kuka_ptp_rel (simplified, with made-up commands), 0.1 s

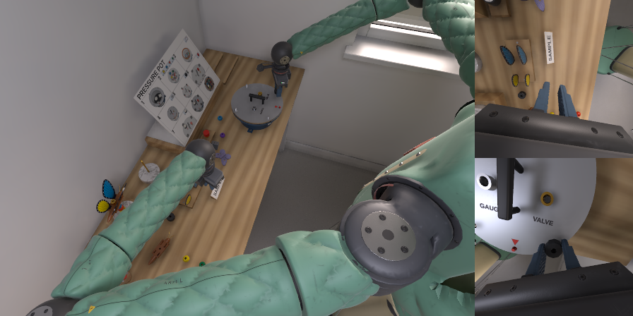R joints 87 41 -113 100 -98 65 1, 756 -193 117, 0 0 -100, 87 -49 0, 30. L joints 85 70 -110 131 72 -72 -8, 538 328 180, 0 0 -100, -95 -31 0, 18. Torso joints 834. Base. Camera 125 475 1073, 42 -28 -86, -61 -79 -4

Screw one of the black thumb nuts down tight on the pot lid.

R: PTP_REL {A1 -0.14, A2 0.02, A3 0.18, A4 -0.06, A5 -0.05, A6 0.06, A7 11.58}
R: GRIP(0.0)
